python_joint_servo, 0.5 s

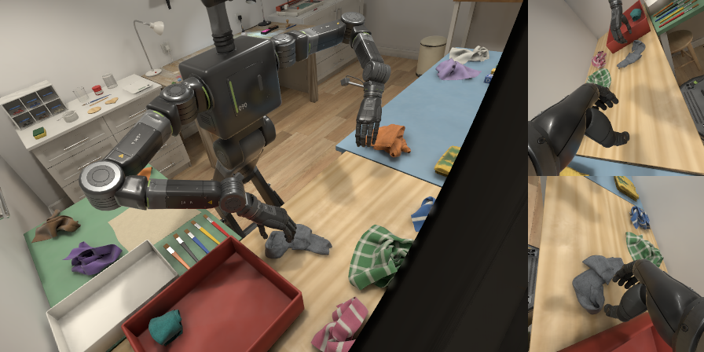R joints 75 70 -101 122 69 -39 2, 355 -222 894, -4 -7 -100, 59 81 -9, 48, tips 15 15 124, 21 78 125, 4 78 125, -13 79 122, -27 80 110. L joints 84 80 -100 122 106 -42 -39, 346 244 969, 3 -7 -100, -37 92 -7, 62, tips 15 -8 124, 21 -85 125, 4 -85 125, -13 -86 122, -28 -88 110. Torso joints 358. Base. Camera 843 -561 1619, -63 44 -64, 68 72 -17
right.servo_j([1.300, 1.221, -1.758, 2.123, 1.213, -0.688, 0.038])
right.gripper.move(0.048)
right.move_thumb(0.015, 0.015, 0.124)
right.move_index(0.021, 0.078, 0.125)
right.move_middle(0.004, 0.078, 0.125)
right.move_ring(-0.013, 0.079, 0.122)
right.move_little(-0.027, 0.080, 0.110)
left.servo_j([1.465, 1.401, -1.739, 2.122, 1.847, -0.727, -0.684])
left.gripper.move(0.062)
left.move_thumb(0.015, -0.008, 0.124)
left.move_index(0.021, -0.085, 0.125)
left.move_middle(0.004, -0.085, 0.125)
left.move_ring(-0.013, -0.086, 0.122)
left.move_little(-0.028, -0.088, 0.110)
torso.move(0.358)
base.move(0.000, 0.000, 0.000)

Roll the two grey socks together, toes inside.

right.servo_j([1.243, 1.038, -1.664, 2.102, 0.912, -0.788, 0.539])
